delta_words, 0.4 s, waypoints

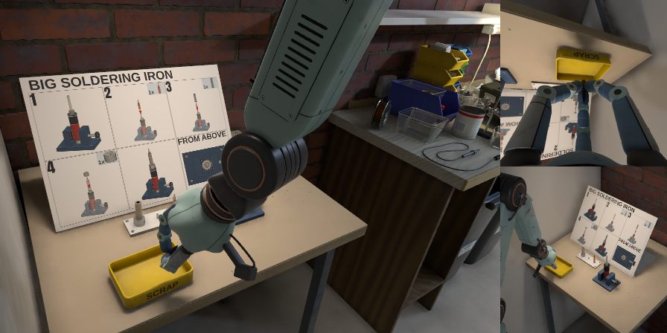R -87 398 419, -48 84 27, -84 -35 -42, 5, tips 0 -10 146, 9 5 146, -9 5 146. Base. Camera 491, 4 49 87, 100 -9 0

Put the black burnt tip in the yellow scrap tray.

R left 19 down 16 away 11 close 5t500505497i493496496m509496496 B500500500
